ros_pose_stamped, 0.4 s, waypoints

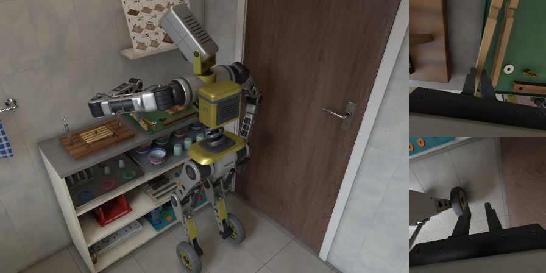R 81 -330 466, 0 0 -100, 0 -100 0, 30. L 400 177 886, 0 0 -100, -9 -100 0, 11. Base. Camera -987 820 1743, 65 -52 -55, -62 -78 0
right_pose: {position: {x: 0.0809, y: -0.3301, z: 0.4657}, orientation: {x: 1.000, y: 0.000, z: 0.001, w: 0.000}}
right_gripper: {position: 0.0301}
left_pose: {position: {x: 0.4004, y: 0.1768, z: 0.8861}, orientation: {x: 0.999, y: -0.045, z: 0.002, w: 0.000}}
left_gripper: {position: 0.0109}
base: {forward: 0.0000, left: 0.0000, turn_left: 0.000}

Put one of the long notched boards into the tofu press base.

right_pose: {position: {x: 0.0808, y: -0.3301, z: 0.4658}, orientation: {x: 1.000, y: 0.000, z: 0.001, w: 0.000}}
left_pose: {position: {x: 0.3678, y: 0.2595, z: 0.8988}, orientation: {x: 0.957, y: -0.289, z: 0.001, w: 0.000}}
left_gripper: {position: 0.0005}
base: {forward: 0.0000, left: 0.0001, turn_left: 0.000}
